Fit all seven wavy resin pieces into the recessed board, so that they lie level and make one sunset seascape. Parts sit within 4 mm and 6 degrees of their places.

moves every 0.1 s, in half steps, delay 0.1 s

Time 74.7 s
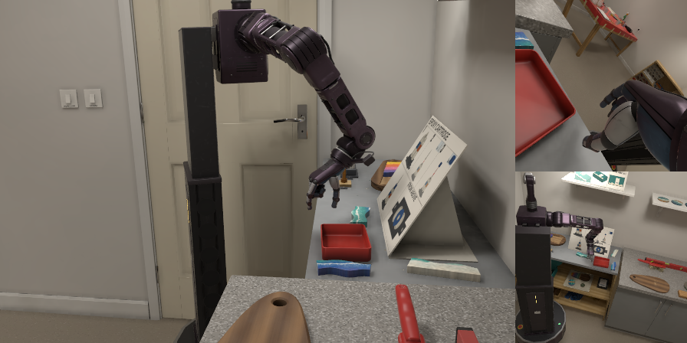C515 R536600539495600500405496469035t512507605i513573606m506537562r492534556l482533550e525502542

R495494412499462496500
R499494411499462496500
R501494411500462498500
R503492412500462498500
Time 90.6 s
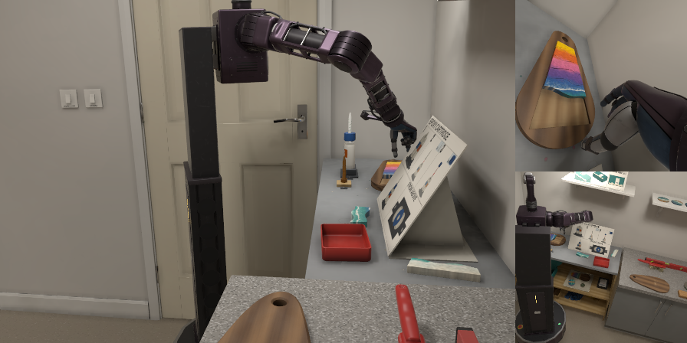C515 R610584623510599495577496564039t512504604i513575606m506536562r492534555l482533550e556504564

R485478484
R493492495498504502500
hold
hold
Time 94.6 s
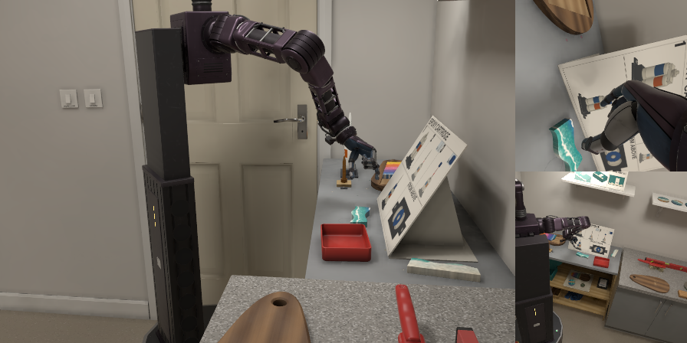C515 R571594580493583445600506496039t512504604i513575606m506536562r492534555l482533550e527504568

R469520424485526492500e500500500
R476522445489518494500e508506509
R481524463491512495500e510512512
R491514481495506497500
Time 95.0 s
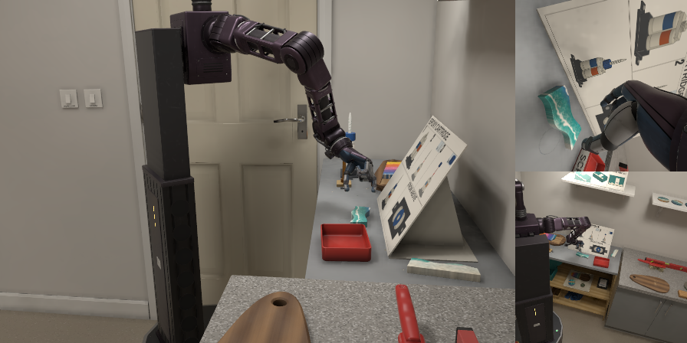C515 R566599567489579440598500481039t512504604i513575606m506536562r492534555l482533550e528505569

hold
R498500500
hold
R499504504
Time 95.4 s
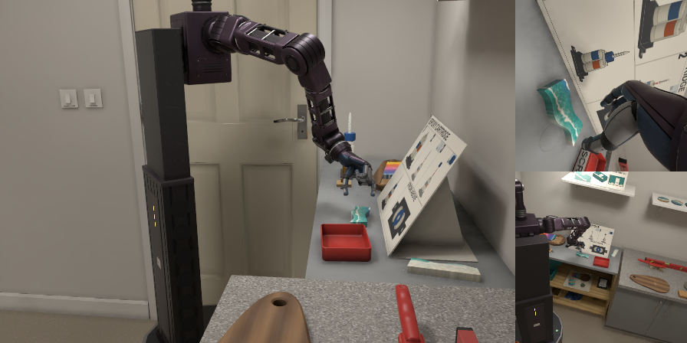C515 R566599566488579440598499480039t512504604i513575606m506536562r492534555l482533550e528506569

R499524504500502502500
R498548502
R498556502
R499550504
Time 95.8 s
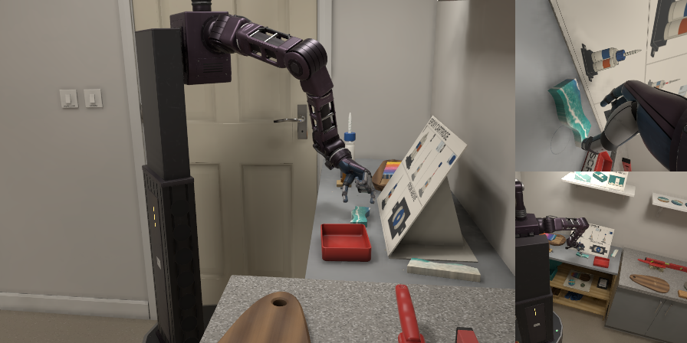C515 R565608566487579440598500479039t512504604i513575606m506536562r492534555l482533550e531511574

R499538504
R498526502t500503500i500497500
R498514502t500506500i500496500
R500506500t500503500i500497500
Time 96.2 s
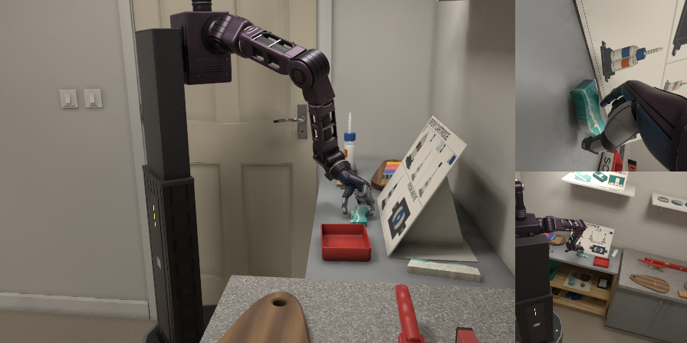C515 R565614567487579440598500479036t512506604i513573606m506536562r492534555l482533550e532516577

Rt500505500i500497500
R498500502t500499500i500500499
R498500502t500504500i500495500
Rt500511500i500488500
Ri500488500
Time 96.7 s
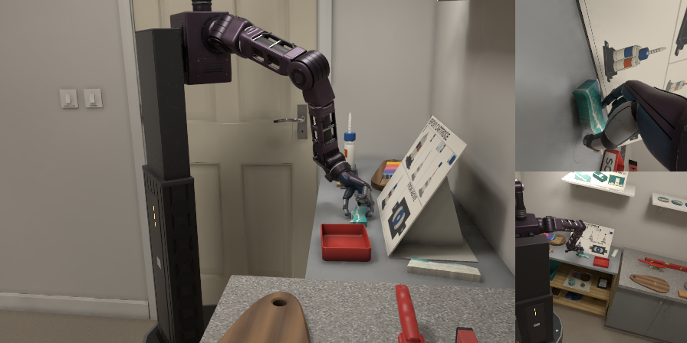C515 R565614567487579440598500480032t512509604i513570605m506536562r492534555l482533550e532516578

Rt500511500i500489500
Rt501501499i501497499
Rt501506499i501491498m500500499r500500498l500500499
Rt502512498i502487497m500500497l500500498
Rt501514497r500500497l501500498
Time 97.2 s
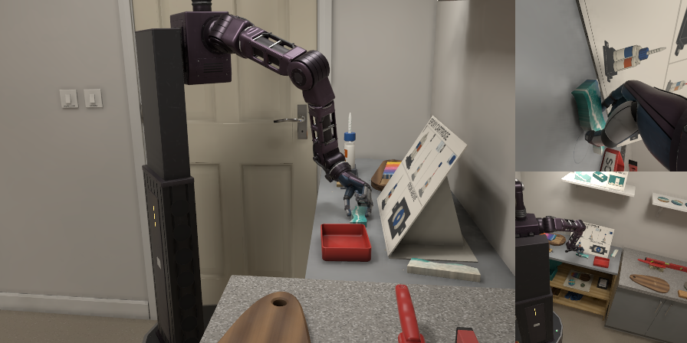C515 R565614567487579440598500480022t512514605i513561605m506536561r492534554l482533549e532516578

Rt501515497i502486497m500500497l501501498
Rm500500497r500500498l501501498
Ri501486497r500500498l500500498
Rm500500497r500500498l500500498
hold
Rm500500498r500500498l500500498
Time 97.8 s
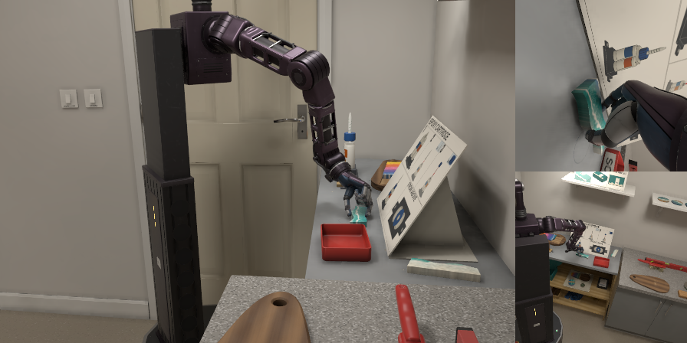C515 R565614567487579440598500480021t513516604i513561605m506537556r492534551l482533545e532516578

hold
Rm500501498r500501498l500501499
R500498502
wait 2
Rr500501499l500501499
R498498502
R498496502
R498492502
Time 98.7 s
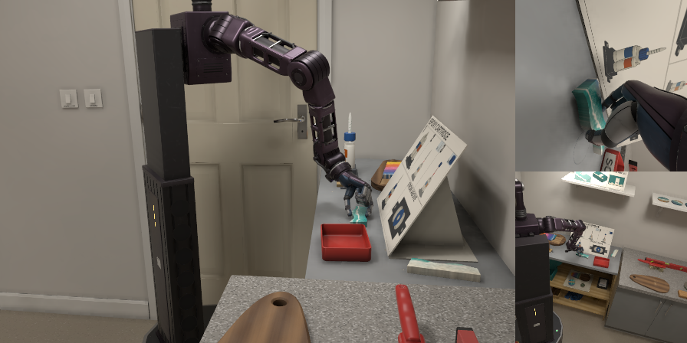C515 R566614567487579440598500480021t513516604i512561605m506538553r492535547l482535543e532516578

R498486502
R498478502
R501466506500498500500
R506452513500496502500
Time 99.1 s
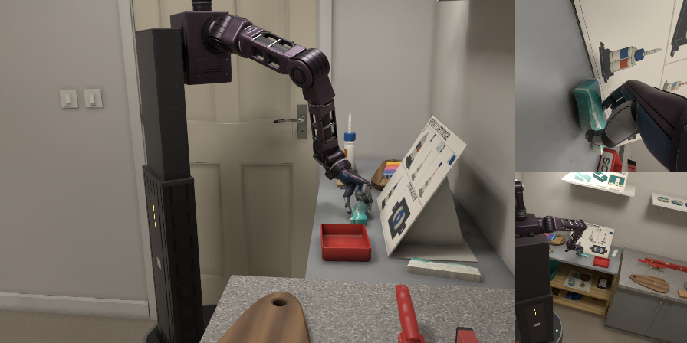C515 R566611567487579440598500480021t513516604i512561605m506538553r492535547l482535543e531513575

R513442528501490504500
R520434547501484506500
R525430563503478508500
R529430572504472510500
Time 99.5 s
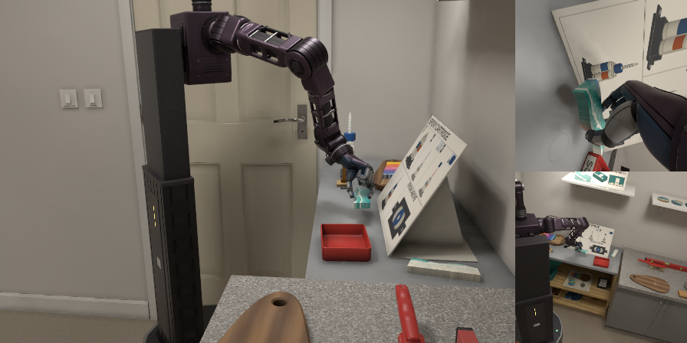C515 R569599574490579440599504488021t513516604i512561605m506538553r492535547l482535543e530505571

R530436578502468510500
R530442582501466508500t499514497r499501499
R528452582503464506500e512482508
R528460580503462506500e514480510
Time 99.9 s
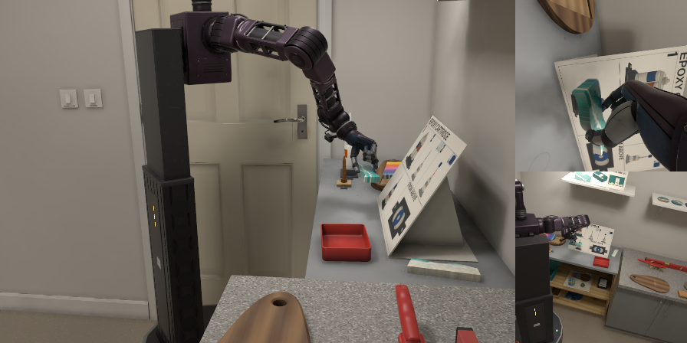C515 R576586590499580440599510512021t512516604i512561605m506538553r491536547l482535543e531500571

R526468579503464506500
R526474579503464506500
R527480575503462504500
R526488571502462502500
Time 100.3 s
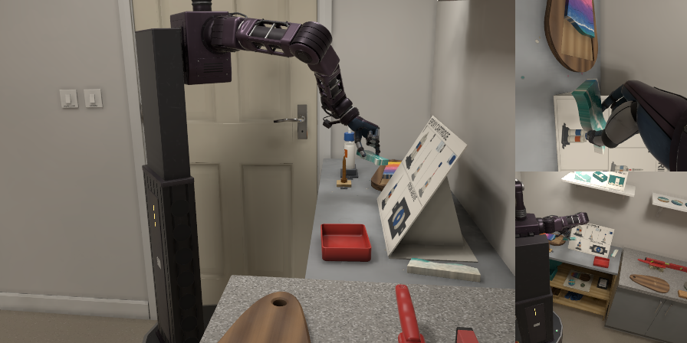C515 R583580607512581443591513538021t511516604i512561605m506538553r491536547l482535542e535498574

R528494568504464501500t502514498
R529500566504464501500
R530506560504462499500
R532512555504462499500
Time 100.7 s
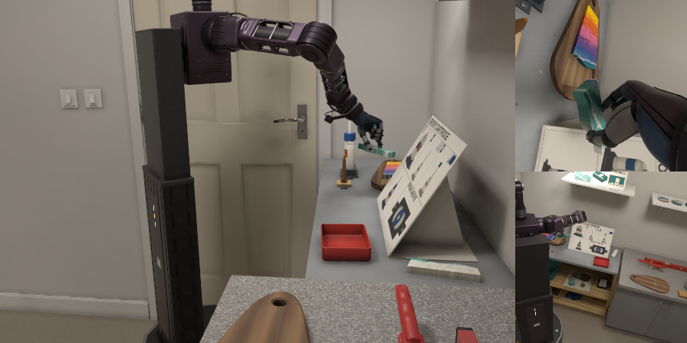C515 R589579621525583450578513561021t512516604i512561605m506538553r491536547l482535542e539499580

R535518549506462497500
R536522543505464495500e509520519
R539526536505464495500e502534514
R540532530505462493500e495548509
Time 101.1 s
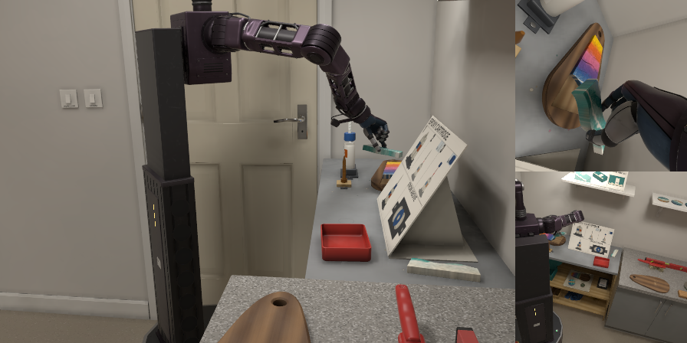C515 R598584631539583461559510580021t512516605i512561605m506538553r491536547l482535542e541503584

R542534519505464491500e491554508
R540536511505464491500e492552512
R539538505507466491500e495548519
R535538502506470489500
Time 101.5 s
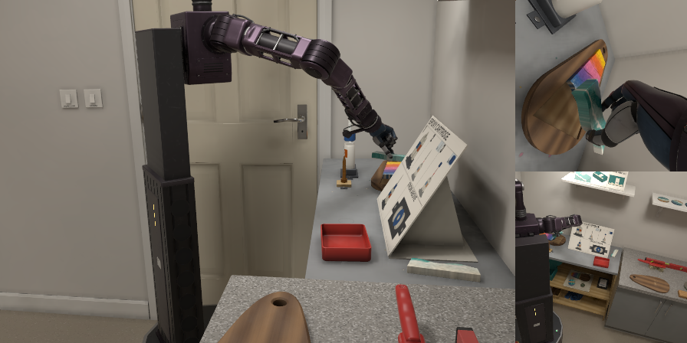C515 R607591635552582476536505593021t512516605i512561605m506538553r491536547l482535542e540513588

R528538499504476489500
R520538499503482491500
R512528498501488496500
R502512498
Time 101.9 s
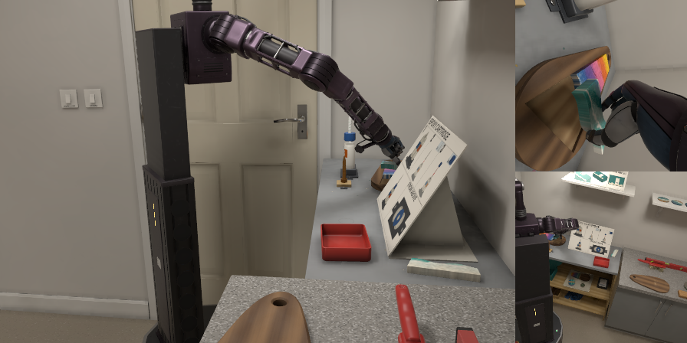C515 R613599635559579487521500598021t512516605i512561605m506538553r491536547l482535542e540520592

R498500500500498498500
hold
R498498500
hold
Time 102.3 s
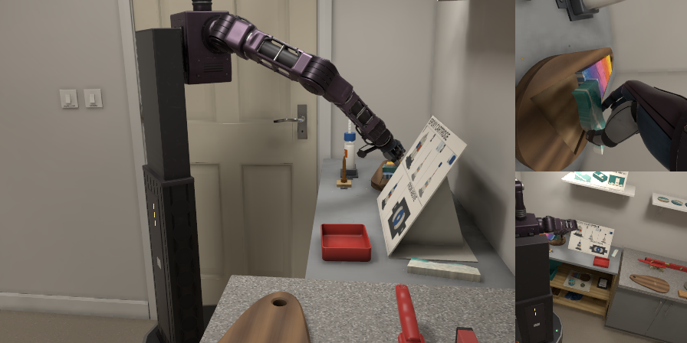C515 R614600635561579489519500598021t512516605i512561605m506538553r491536547l482535542e540521594

hold
R498516500
R496534501
R496540501
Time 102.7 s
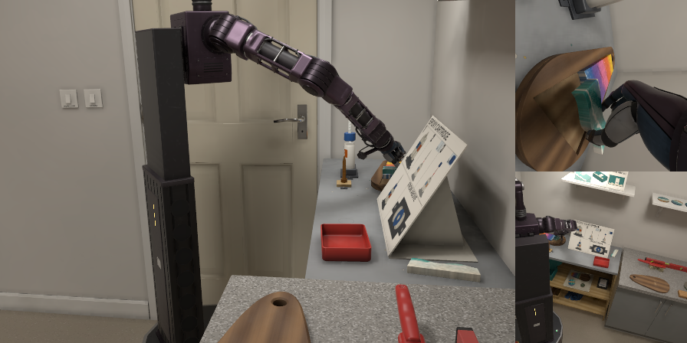C515 R614604635560579489519500598021t512516605i512561605m506538553r491536547l482535542e540524596

R496534501
R496524501
R498514500t501511498i502489498
R498506500t500504500i500496500
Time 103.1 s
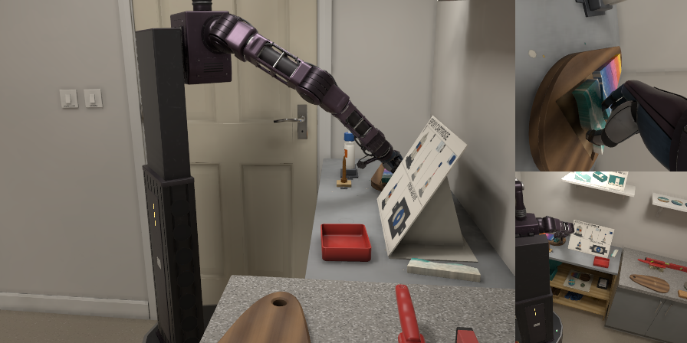C515 R614610635560579489519500598021t512516605i512561605m506538553r491536547l482535542e539529600

Rt500499500i500501500
Rt500497500i500503500
Rt500495500i500505500
Rt500494500i500506500m500499504r500499503l500499503
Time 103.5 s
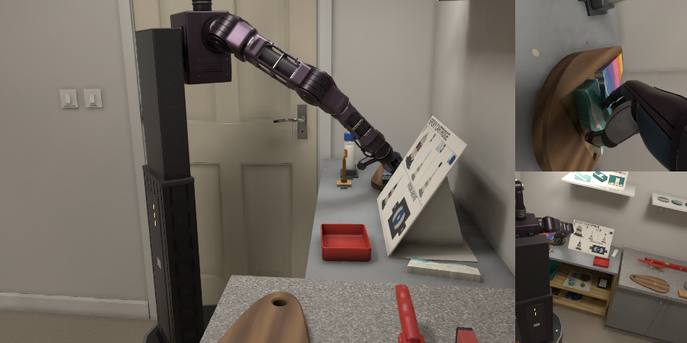C515 R614610635561579488519500598026t512512605i513565606m506538553r491536547l482535542e539530601

Rt501497500i500504500m500498506
Rm500499507r500498505l501498505
R498498500502500500500m500500505r500499503l500499502
R498496500512500498500m500501503l500500501
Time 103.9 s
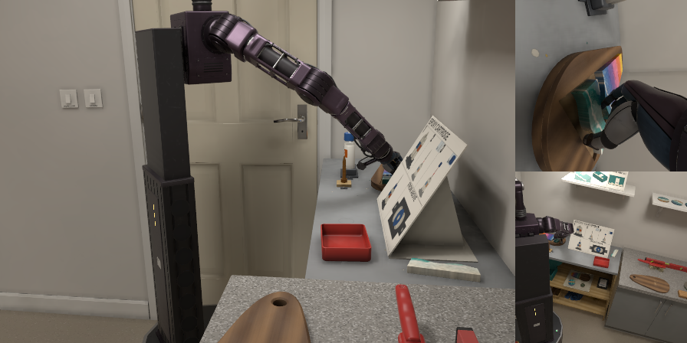C515 R614610635561579489519500598030t513509605i513569606m506536560r491534552l482533547e538530601

R498492500524500496500r500500502l500500501
R498490498530500495500m500500501
R498490498527500493500
R499494508517500495500r500500502l501500501
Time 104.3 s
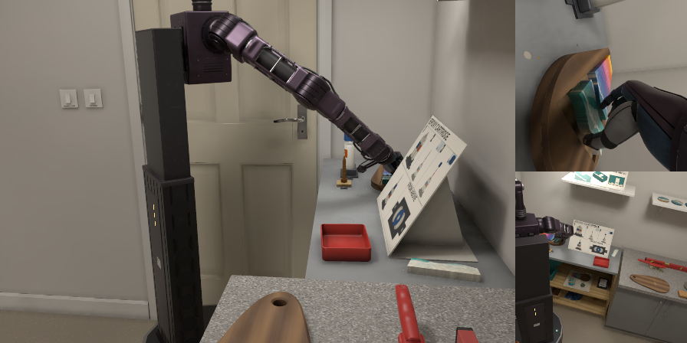C515 R614609635563577503518481597031t513509605i513569606m506536562r491534553l482533548e536534600

R501498518l501500501
R500498522l500500501
R501498520t500501500l500500501
R501498516
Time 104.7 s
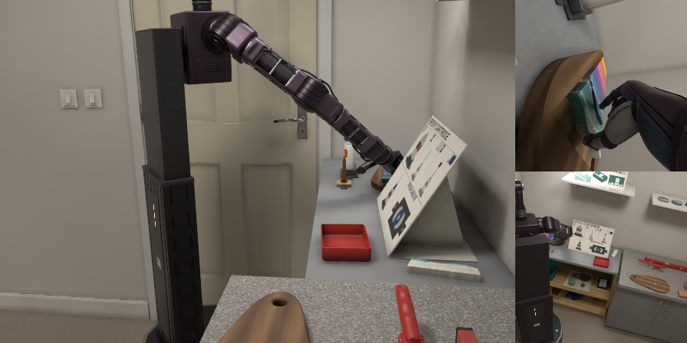C515 R615609639564577505518478596031t513509605i513569606m506536562r491534555l482533549e536535603

R500498514
R500498510
R499498508
hold
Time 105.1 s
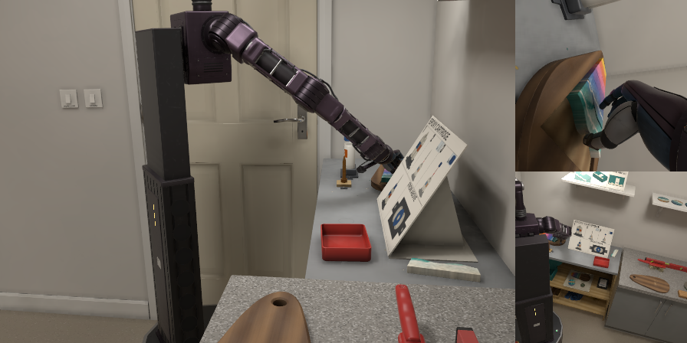C515 R615609641564577505518478596031t513509605i513569606m506536562r491534555l482533550e536535604

hold
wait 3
R496498501
hold
hold
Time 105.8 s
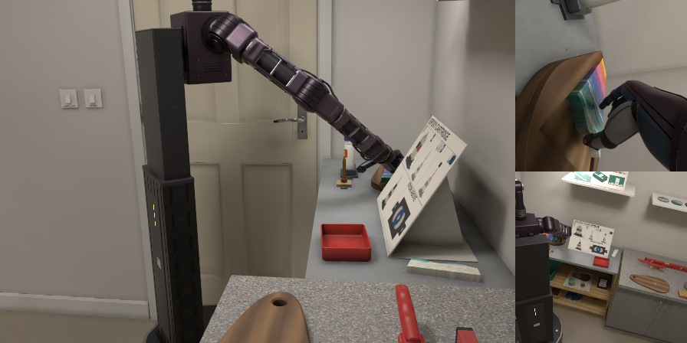C515 R615609641564577505518478596031t513509605i513569606m506536562r491534555l482533550e536535604

hold
R495494497
R495488495
R497476494
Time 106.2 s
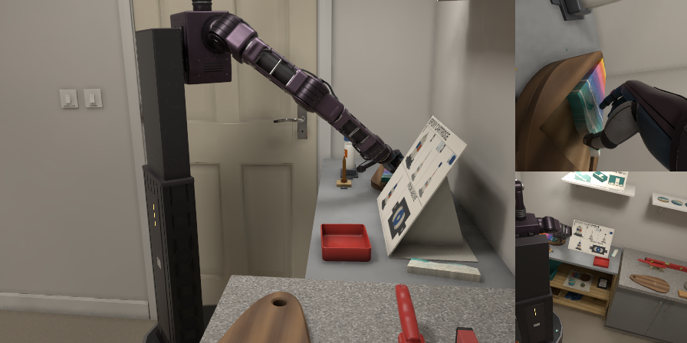C515 R615608640564577505518478596030t513510605i513569606m506536562r491534555l482533550e536534602

R497462496t500497500i500503500
R497448492504498499500
R495438485508496499500
R491428469512494500500
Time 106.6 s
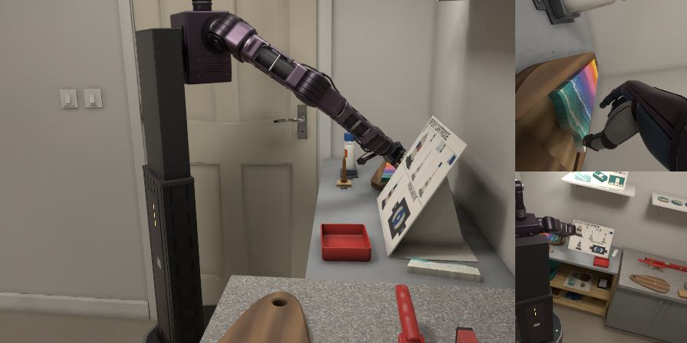C515 R615598638564576508517476596034t513507605i513572606m506536562r491534555l482533550e536528593

R487418458516494501500
R481412448516496501500
R474412444514498502500
R470412442513500502500
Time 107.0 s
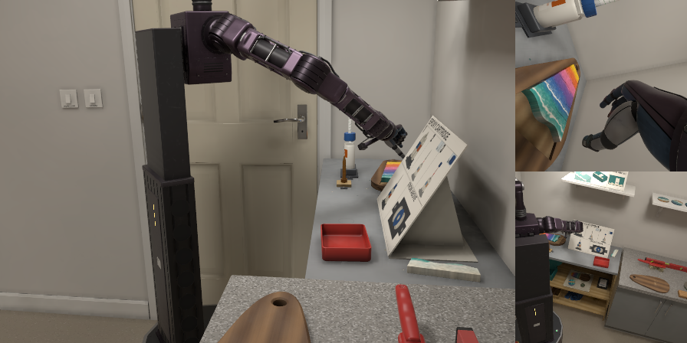C515 R612583630563576516515467593034t513507605i513572606m506536562r491534555l482533550e533519581

R468414443511504502500
R464416445509506505500
R460418444507508505500
R458420442505512505500
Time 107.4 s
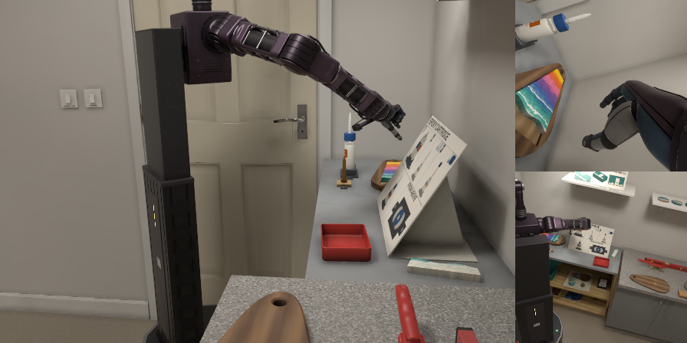C515 R604563616562576519520461590034t513507605i513572606m506536562r491534555l482533550e523502564

R456422445503514506500
R454422447501516508500
R452422447501516508500e435434464
R450424446499518508500
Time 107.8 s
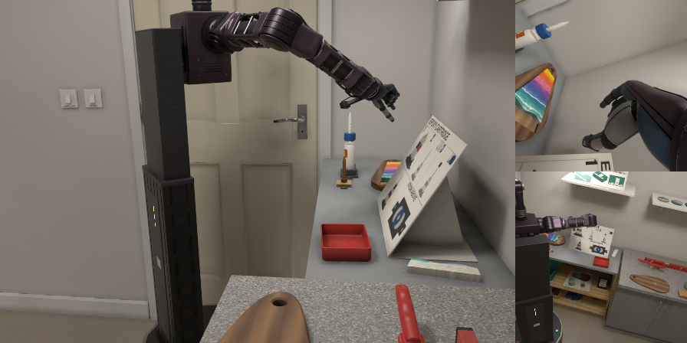C515 R594547604560579513532461586034t513507605i513572606m506536562r491534555l482533550e510487555

R448426446499520508500
R449428450497522509500
R454434455497522509500
R461446464497518509500
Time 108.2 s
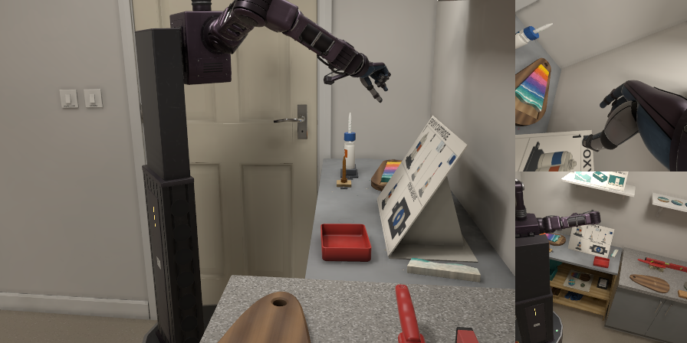C515 R584532593557582503548464580034t513507605i513572606m506536562r491534555l482533550e495471552

R469458473499514508500
R483476485499508504500
hold
R500500502
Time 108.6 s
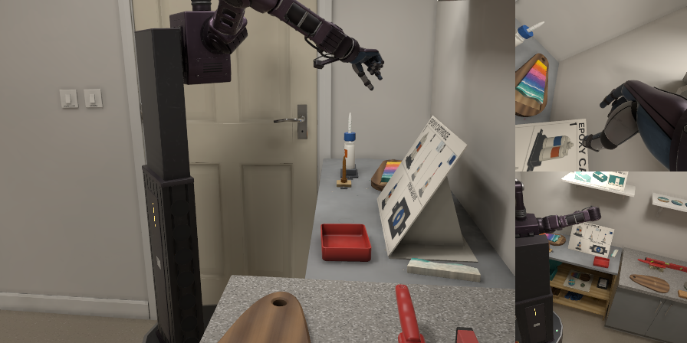C515 R579526588554584499554466577034t513507605i513572606m506536562r491534555l482533550e489464553

hold
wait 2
R501500504
hold
hold
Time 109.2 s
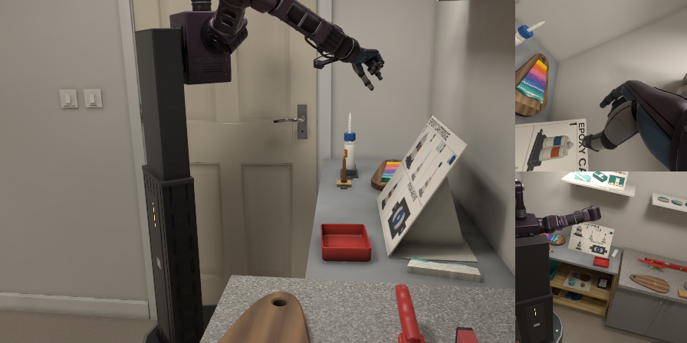C515 R579526588554584499554467577034t513507605i513572606m506536562r491534555l482533550e489464553

R501500504
hold
hold
B500498499
B500492496
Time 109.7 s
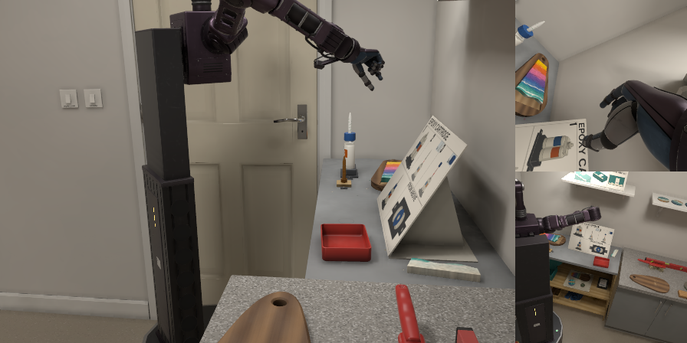C515 R580526589554584499554467577034t513507605i513572606m506536562r491534555l482533550e489464553

B499484492
B499475487
B498466483
B498459479
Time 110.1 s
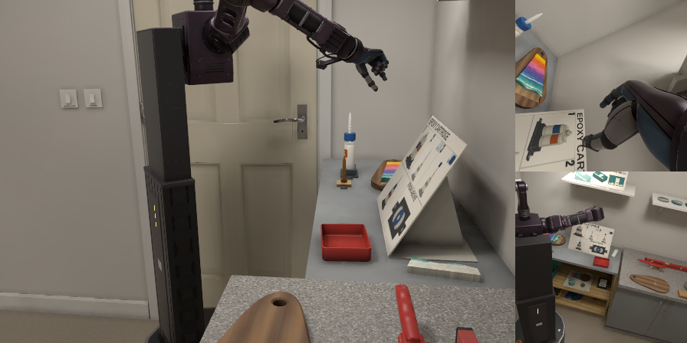C515 R581526578554584497556467576034t513507605i513572606m506536562r491534555l482533550e490464547

B497454476
B497450474
B496446472
B496444471
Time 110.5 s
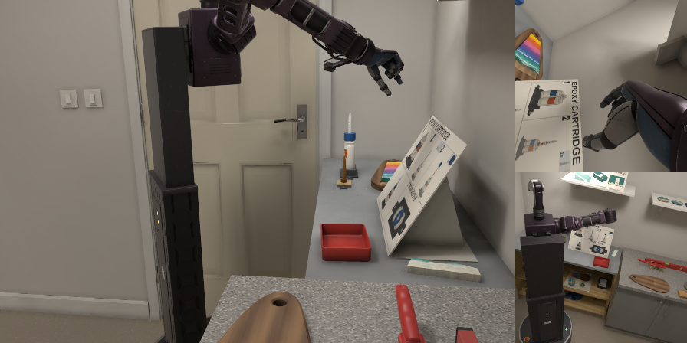C515 R583526550554584493561467572034t513507605i513572606m506536562r491534555l482533550e490464527

B496445472
B497446472
B497450474
B497453476
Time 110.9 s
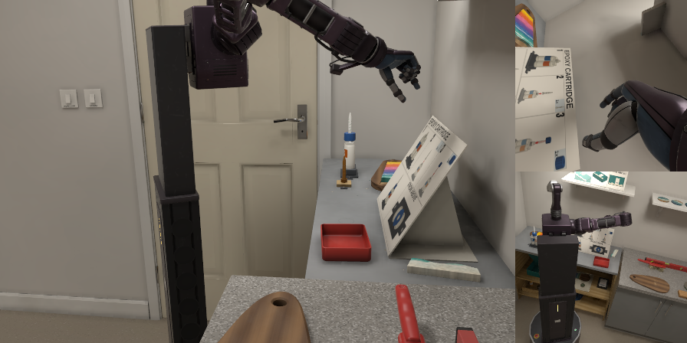C515 R582526513553584489568466566034t513507605i513572606m506536562r491534555l482533550e486464496

B497458478
R498498502500502500500 B498466482
B499473486
B499482491
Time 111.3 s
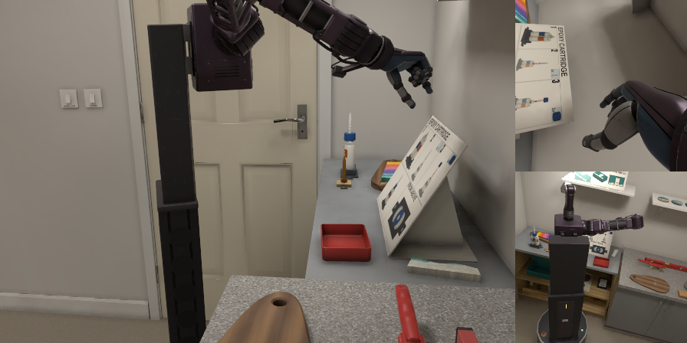C515 R579526493552584486571466561034t513507605i513572606m506536562r491534555l482533550e484464483

B499490495
hold
hold
hold
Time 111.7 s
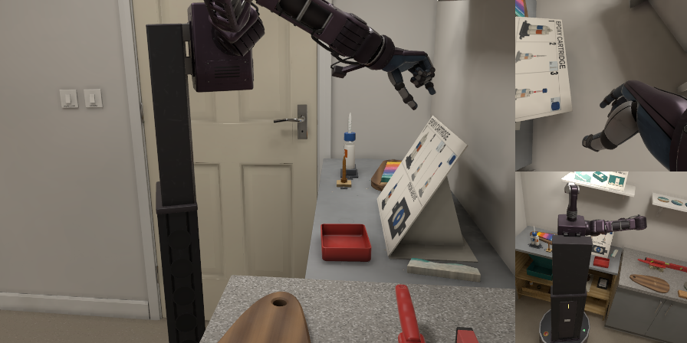C515 R579526489552584485572466561034t513507605i513572606m506536562r491534555l482533550e482464477

hold
hold
hold
R501500504
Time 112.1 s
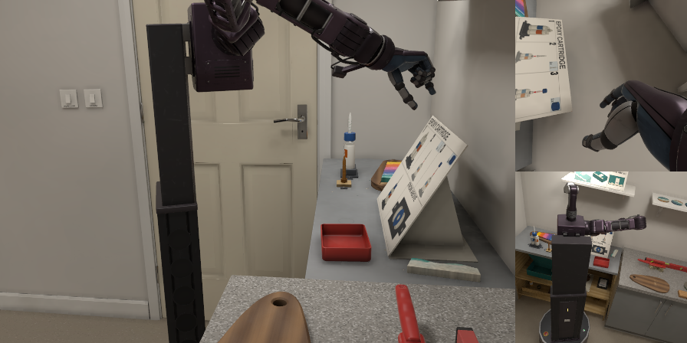C515 R579526488552584485572466561034t513507605i513572606m506536562r491534555l482533550e483464477

hold
hold
hold
R500502502
R500510502e502512500
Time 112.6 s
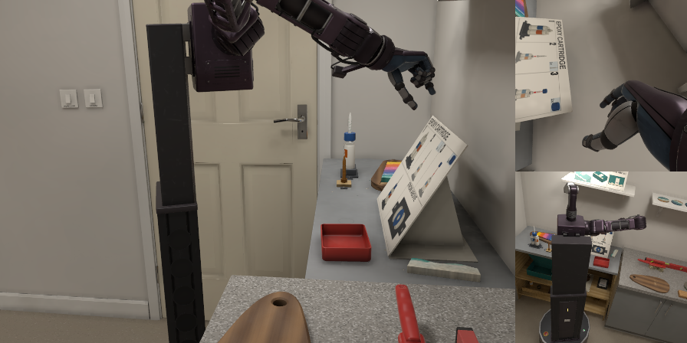C515 R579526489552584485572466561034t513507605i513572606m506536562r491534555l482533550e483464477

R500526502e502528500
R501542504e502544498
R501550504e502550498
R500550502e502550498
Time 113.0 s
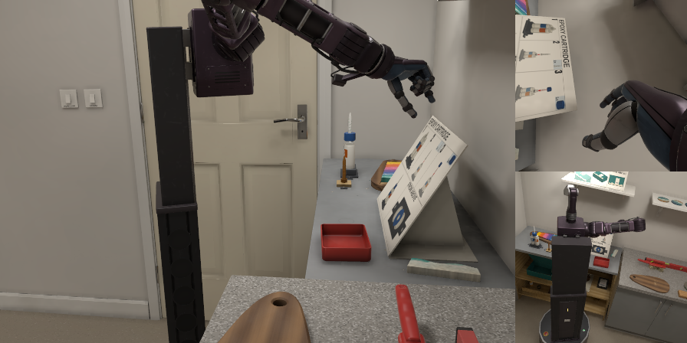C515 R579533489552584485572466561034t513507605i513572606m506536562r491534555l482533550e483472477

R500544502e502546500
R501538504e500540500
R501532504e501532504
Re501518504
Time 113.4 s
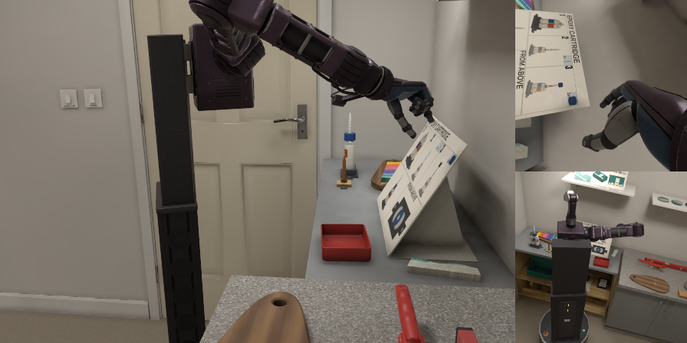C515 R579542489552584485572466561034t513507605i513572606m506536562r491534555l482533550e483481477

R500504502
hold
hold
hold
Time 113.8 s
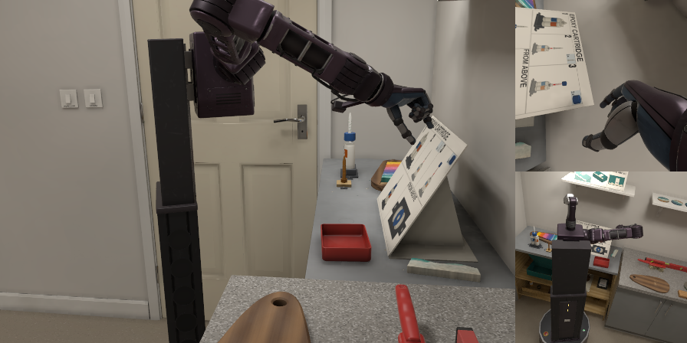C515 R579543489552584485572466561034t513507605i513572606m506536562r491534555l482533550e483481477

hold
R500500502502502502500
R502502500509508503500
R506506497519516505500
R511510494532526509500
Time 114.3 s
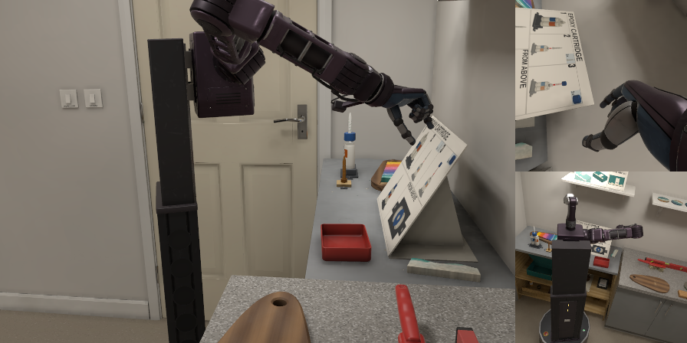C515 R579544488550585487575465556034t513507605i513572606m506536562r491534555l482533550e483482477

R512514490543534513500
R516520485554544517500
R517524483562552520500
R519528481573560522500
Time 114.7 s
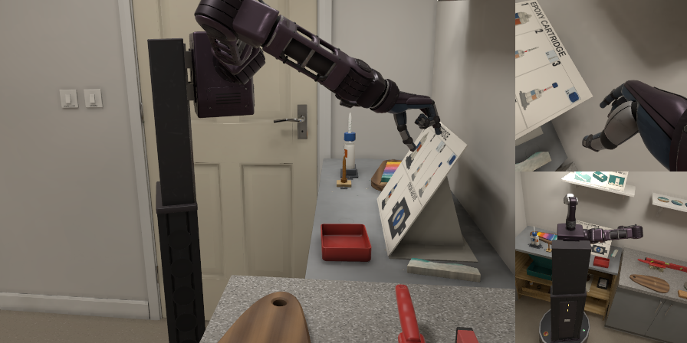C515 R581547486541591502588460527034t513507605i513572606m506536562r491534555l482533550e485484476

R521534480583568524500
R521538478590576525500
R520542476594584529500
R518546475600588530500
